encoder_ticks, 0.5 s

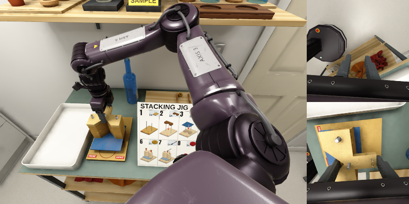R joints 112 38 -123 90 -70 17 103, 534 -230 1019, 0 1 -100, 61 -79 0, 79. L joints 126 55 -131 122 -71 12 -119, 409 250 1032, 0 -1 -100, 100 0 0, 30. Torso joints 801. Base. Head -49 46. Camera 109 -61 1513, 45 -52 -72, -75 -66 0
3328,2476,643,3077,1252,2246,3220,79,3485,2674,561,3431,1240,2182,698,30,801,0,0,2048,1491,2571

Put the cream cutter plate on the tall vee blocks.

3327,2475,643,3077,1252,2246,3220,94,3485,2674,561,3431,1240,2182,698,30,801,0,0,2048,1491,2571
